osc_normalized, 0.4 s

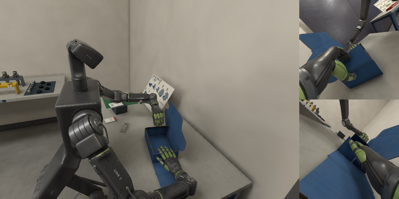R 427 -146 798, -1 63 -78, -11 77 63, 30, tips 56 104 74, 27 145 95, 4 153 102, -18 145 97, -40 122 86. L 462 119 909, -6 -53 -85, 9 84 -53, 56, tips 15 -11 124, 21 -82 125, 4 -82 125, -12 -84 122, -27 -82 111. Base. Camera 96 -727 1569, 30 84 -45, 95 -31 5

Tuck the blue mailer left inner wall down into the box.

[0.000, 0.000, 0.000, 0.000, 0.000, 0.000, 0.44, 0.000, 0.000, 0.000, 0.000, 0.000, 0.000, 0.000, 0.000, 0.000, 0.000, 0.000, 0.000, 0.000, 0.000, 0.000, -0.010, -0.098, -0.152, 0.421, -0.048, -0.006, -0.21, 0.000, 0.000, 0.000, 0.000, -0.006, 0.000, 0.000, 0.000, 0.000, 0.000, 0.000, 0.000, 0.000, 0.000, 0.000, 0.000, 0.000, 0.000]
